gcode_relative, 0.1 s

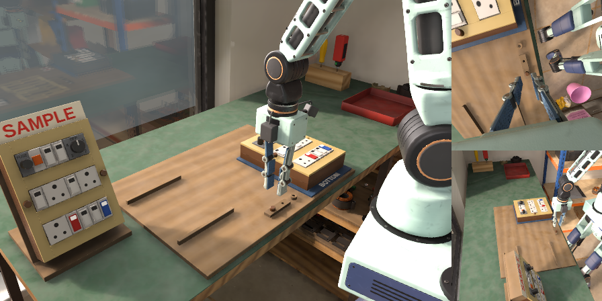R 326 -41 97, 0 -1 -100, -98 18 0, 26. Base. Camera -5 668 611, 48 -73 -49, -83 -56 2

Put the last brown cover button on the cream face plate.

G91 G1 X0.4 Y-0.3 Z-6.4
